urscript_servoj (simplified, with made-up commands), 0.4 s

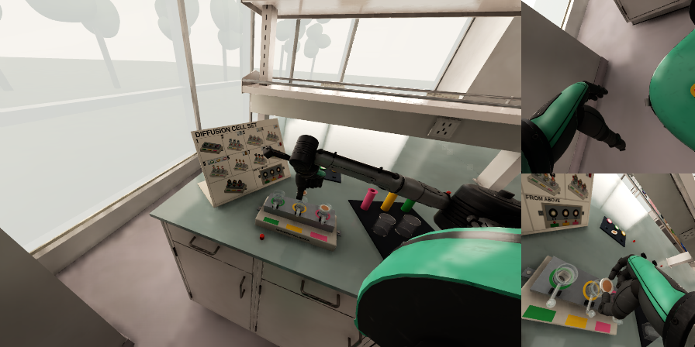R joints 29 77 -22 123 44 -105 89, 420 -422 980, -6 -5 -100, 48 -88 1, 17, tips 16 24 107, 17 67 108, 6 44 64, -11 42 58, -22 41 52. L joints -24 9 0 59 3 0 -4, 131 312 419, -13 16 -98, -99 7 14, 96, tips 15 12 123, 21 -106 124, 4 -106 125, -13 -107 122, -28 -104 102. Torso joints 269. Base. Head -32 28. Camera 121 -48 1344, 70 -47 -54, -53 -85 5
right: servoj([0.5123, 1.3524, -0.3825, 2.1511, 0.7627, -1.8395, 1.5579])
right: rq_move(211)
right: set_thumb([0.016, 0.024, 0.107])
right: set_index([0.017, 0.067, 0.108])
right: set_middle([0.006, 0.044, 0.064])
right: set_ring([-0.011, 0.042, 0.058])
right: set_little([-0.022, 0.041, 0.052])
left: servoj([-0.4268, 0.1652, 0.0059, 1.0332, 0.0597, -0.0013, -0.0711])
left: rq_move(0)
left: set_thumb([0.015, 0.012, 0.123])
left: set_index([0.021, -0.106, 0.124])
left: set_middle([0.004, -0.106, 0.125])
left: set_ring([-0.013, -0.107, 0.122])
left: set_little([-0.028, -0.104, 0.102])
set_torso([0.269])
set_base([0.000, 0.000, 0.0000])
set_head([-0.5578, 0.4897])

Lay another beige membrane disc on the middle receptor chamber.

right: servoj([0.4545, 1.3796, -0.3897, 2.1474, 0.7531, -1.7775, 1.5887])
right: rq_move(251)
right: set_thumb([0.015, 0.027, 0.105])
right: set_index([0.018, 0.062, 0.106])
right: set_middle([0.006, 0.045, 0.064])
right: set_ring([-0.011, 0.043, 0.058])
right: set_little([-0.021, 0.040, 0.053])
set_base([0.000, 0.000, 0.0001])
